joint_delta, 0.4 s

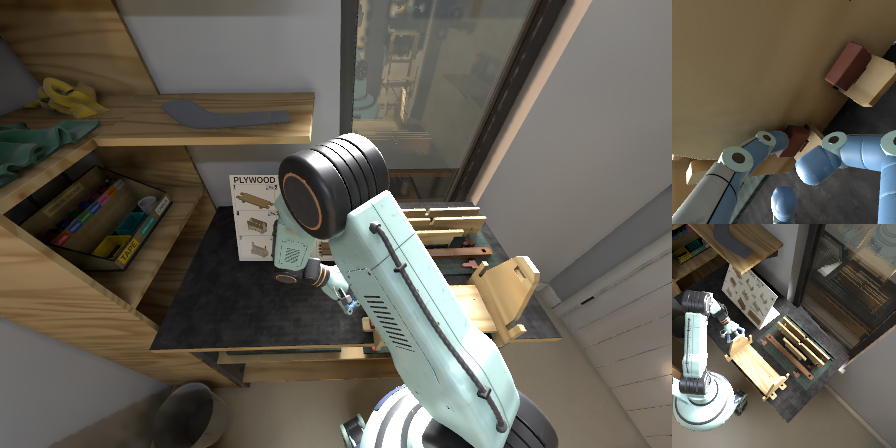R joints -22 40 115 -42 69 -14, 326 -26 66, -27 -76 -58, 19 55 -81, 12, tips 0 -4 149, 16 10 108, -17 10 108. Torso joints 302. Base. Camera 45 181 696, 65 -26 -72, -37 -93 0

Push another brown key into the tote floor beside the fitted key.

R504518496493484509489t500508495i501500501m500500500 B500500500
